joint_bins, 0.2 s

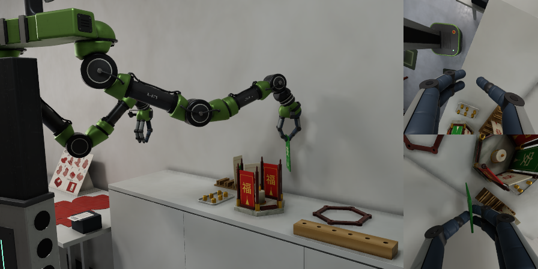R joints 45 59 53 -4 -74 -157, 621 -738 266, 14 12 -98, -44 90 5, 0, tips 0 -8 145, 12 8 146, -12 7 147. L joints -39 33 103 -23 -107 -154, 523 -91 249, -9 2 -100, 100 1 -9, 19, tips 0 19 145, 12 -18 147, -12 -18 146. Torso joints 811. Base. Camera -938 -1103 509, 89 43 -14, 43 -90 -3

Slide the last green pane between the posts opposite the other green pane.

138 120 134 129 129 116 0 128 128 128 128 128 128 128 128 128 128 128 128 128 128 128 39 128 128 128 128 128 128 128 128 128 128 128 128 128
